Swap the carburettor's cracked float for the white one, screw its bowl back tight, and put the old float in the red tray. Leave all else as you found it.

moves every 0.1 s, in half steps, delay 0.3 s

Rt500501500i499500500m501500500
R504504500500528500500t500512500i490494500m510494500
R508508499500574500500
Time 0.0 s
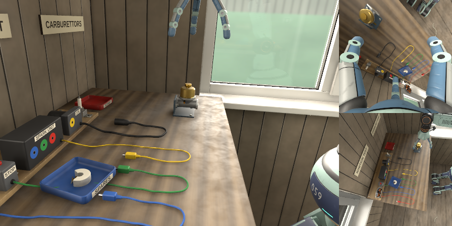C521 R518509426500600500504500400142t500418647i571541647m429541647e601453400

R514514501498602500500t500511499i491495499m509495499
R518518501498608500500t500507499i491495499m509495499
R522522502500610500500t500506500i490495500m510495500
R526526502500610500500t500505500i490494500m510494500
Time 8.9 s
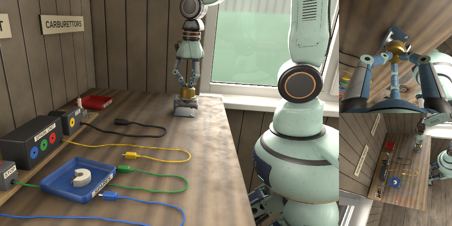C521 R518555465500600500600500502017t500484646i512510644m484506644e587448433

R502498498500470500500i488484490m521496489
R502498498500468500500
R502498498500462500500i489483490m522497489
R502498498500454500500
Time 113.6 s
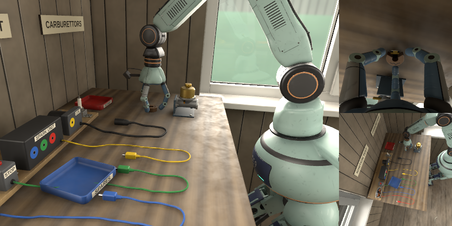C521 R486578467500600500541500591052t500466646i529517647m471517647e551461445

Ri496498500
Rt500505500i496498500m505497500
Ri496498500m505497500
Rt500502500i496497500m502499500
Rt500502499i496498498m504498498
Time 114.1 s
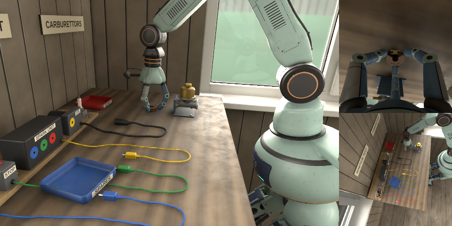C521 R486578467500600500541500591042t500471646i526515647m475514647e551461444

Rt500505498i493496497m508496497
Rt500506498
Rt500504499i496498499m505497498
hold
hold
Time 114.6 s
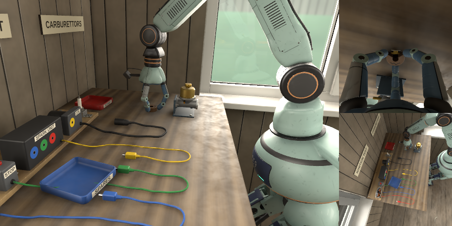C521 R486578467500600500541500591039t500472647i524514646m477513647e551461444

R500490500
R500478500
R500466500
R498460500500498498500i495497498
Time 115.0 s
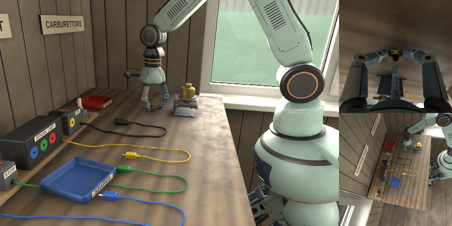C521 R486578467500600500541500591039t500473647i524514647m477513647e551461444

R484454503500486498500
R464454505500476500500
R435466509500470500500
R411482513500468500500
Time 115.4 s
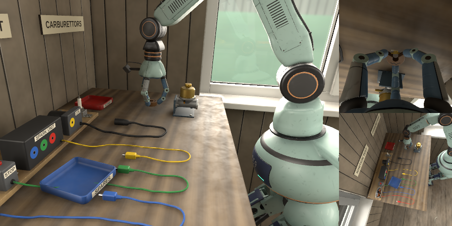C521 R486570467500600500539500592039t500473647i524514647m477513647e554459444

R399494516500468500500
R399500514500470500500t500505498i494497498m506496498
R397500514500470502500i494496498
R399502514500470502500
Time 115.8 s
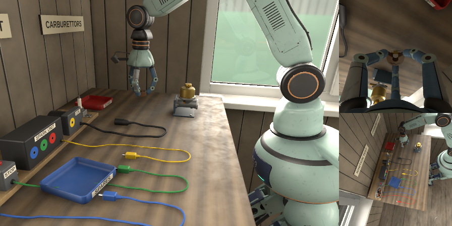C521 R473564469500600500521500598039t500473647i524514646m477513647e548464445

R403502514500468502500t500505498
R413504513500468502500
R435508511500470502500
R458510507500474502500
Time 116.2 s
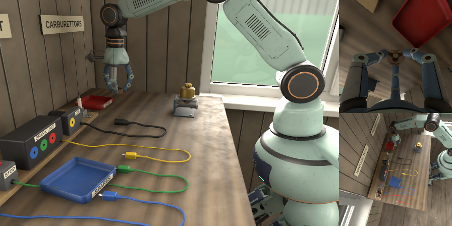C521 R451564473501600500498500600038t500473646i524514646m477513647e532479450

R478506502500484502500
R490502501500492502500
hold
hold
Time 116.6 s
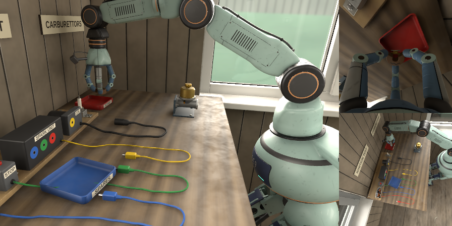C521 R437565475501600500476500597038t500473646i524514646m477513647e520495453

hold
R498512504
R495524508
R496536506
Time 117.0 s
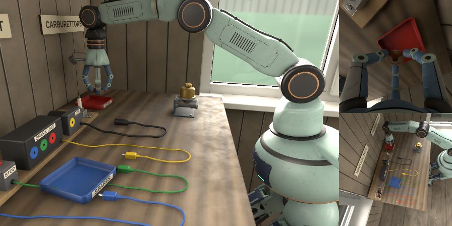C521 R435566475500600500472500596038t500473646i524514646m477513647e519497453

R498540502
R500536500
R500528500
R500518500
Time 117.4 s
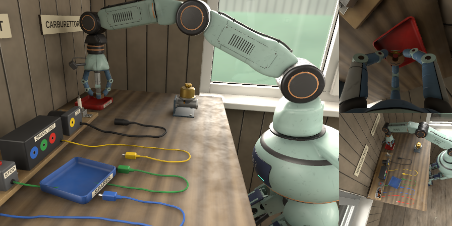C521 R435572476500600500473500596038t500473646i524514646m477513647e518499454

R500510500t500504499i495497498m505496498
R500504500t500501500i498499500m502499500
Rt500499500i501501500m499501500
Rt500497500i503502500m497502500
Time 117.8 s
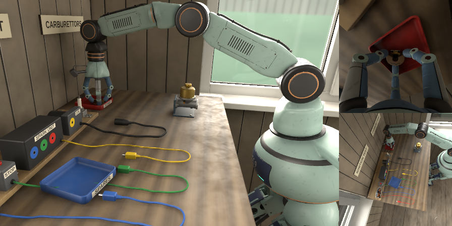C521 R435577476500600500473500596038t500473646i524514646m477513647e518501454

Rt500496500i504502500m496502500
hold
Rm497502500
hold
hold
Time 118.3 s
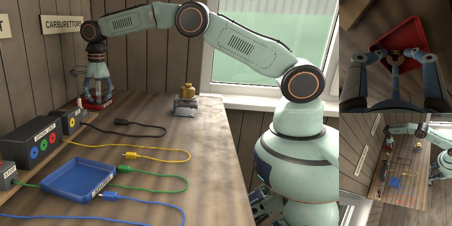C521 R435577476500600500473500596046t500469646i527515647m474515647e518500454

hold
R500492500
R500482500
R500470500
R500462500t500494500i505503500m496503500
R504450500t500482500i515509500m485509500
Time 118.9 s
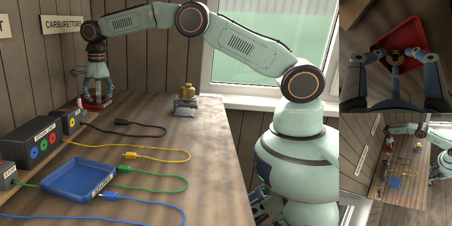C521 R435577476500600500473500596049t500468647i528516647m471516647e518500454

R508436497t500480500i517510500m483510500
R520424494
R530416494
R535418491
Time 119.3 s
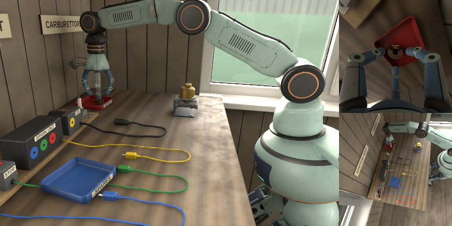C521 R435568476500600500473500596060t500462647i533519647m467519647e519498454

R537428489
R531446492
R524464494
R512484497
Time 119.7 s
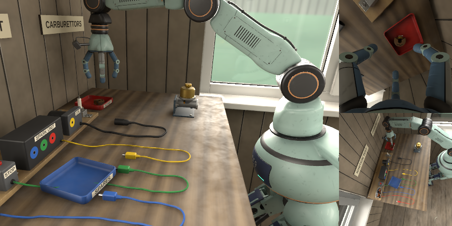C521 R441549474500600500473500596090t500447647i545526647m454527647e527485451

R504494500
hold
hold
hold
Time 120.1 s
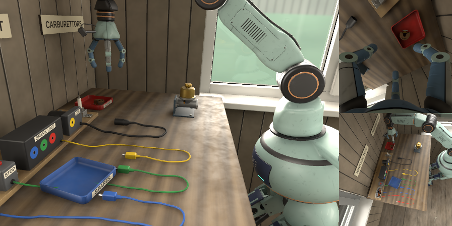C521 R446543473500600500473500596090t500447647i546526647m454527647e530481450

hold
hold
hold
hold
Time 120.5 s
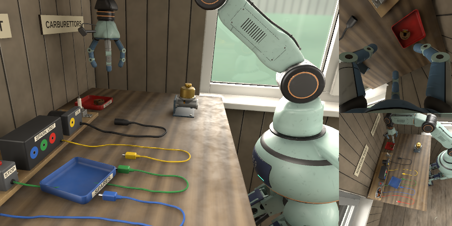C521 R446542473500600500473500596090t500447647i546526647m454527647e530481450

hold
hold
hold
hold
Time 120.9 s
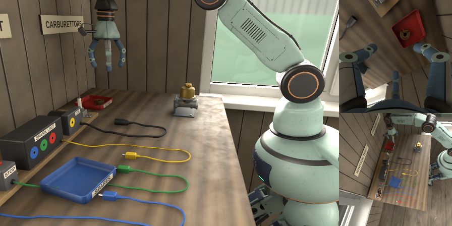C521 R446542473500600500473500596090t500447647i546526647m454527647e530481450

done
